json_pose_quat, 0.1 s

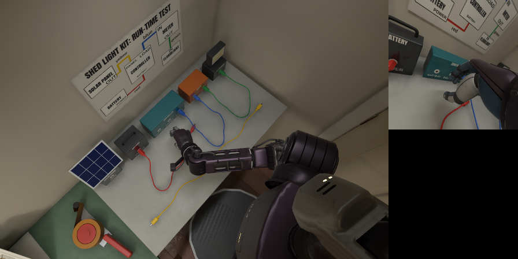R 425 -207 81, 36 -8 -93, 62 -72 30, 26, tips 12 20 104, 19 59 105, 5 58 105, -8 34 55, -18 33 50. Base. Camera 227 45 1075, 14 -30 -94, -91 -41 0
{"arm": {"position": [0.425, -0.207, 0.081], "rotation": [0.105, 0.915, 0.357, 0.158], "gripper": 0.026, "thumb": [0.012, 0.020, 0.104], "index": [0.019, 0.059, 0.105], "middle": [0.005, 0.058, 0.105], "ring": [-0.008, 0.034, 0.055], "little": [-0.018, 0.033, 0.050]}, "base": [0.000, 0.000, 0.000]}

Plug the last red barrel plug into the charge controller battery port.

{"arm": {"position": [0.418, -0.219, 0.079], "rotation": [0.132, 0.891, 0.421, 0.106]}}
